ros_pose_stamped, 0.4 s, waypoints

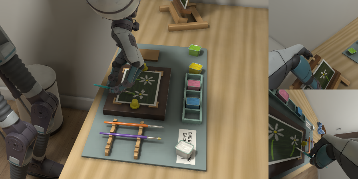R 520 -167 98, -36 -54 -76, 83 -56 0, 2, tips 21 46 153, 34 68 155, 10 68 155. L 636 472 222, 0 0 -100, -100 0 0, 119, tips 21 13 152, 30 -130 154, 6 -130 154. Camera 833 -976 781, -23 74 -63, 96 29 -1
right_pose: {position: {x: 0.5199, y: -0.1670, z: 0.0980}, orientation: {x: 0.828, y: 0.443, z: -0.304, w: 0.161}}
right_gripper: {position: 0.0017}
right_thumb: {thumb_x: 0.0215, thumb_y: 0.0462, thumb_z: 0.1530}
right_index: {index_x: 0.0341, index_y: 0.0681, index_z: 0.1549}
right_middle: {middle_x: 0.0096, middle_y: 0.0684, middle_z: 0.1547}
left_pose: {position: {x: 0.6359, y: 0.4724, z: 0.2223}, orientation: {x: 0.707, y: -0.707, z: 0.000, w: 0.000}}
left_gripper: {position: 0.1190}
left_thumb: {thumb_x: 0.0213, thumb_y: 0.0135, thumb_z: 0.1519}
left_index: {index_x: 0.0299, index_y: -0.1296, index_z: 0.1536}
left_middle: {middle_x: 0.0057, middle_y: -0.1301, middle_z: 0.1545}

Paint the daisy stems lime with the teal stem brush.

right_pose: {position: {x: 0.5239, y: -0.1661, z: 0.1122}, orientation: {x: 0.826, y: 0.442, z: -0.309, w: 0.161}}
right_gripper: {position: 0.0000}
right_thumb: {thumb_x: 0.0232, thumb_y: 0.0611, thumb_z: 0.1480}
right_index: {index_x: 0.0321, index_y: 0.0606, index_z: 0.1519}
right_middle: {middle_x: 0.0081, middle_y: 0.0600, middle_z: 0.1507}
left_pose: {position: {x: 0.6363, y: 0.4723, z: 0.2220}, orientation: {x: 0.707, y: -0.707, z: 0.000, w: 0.000}}
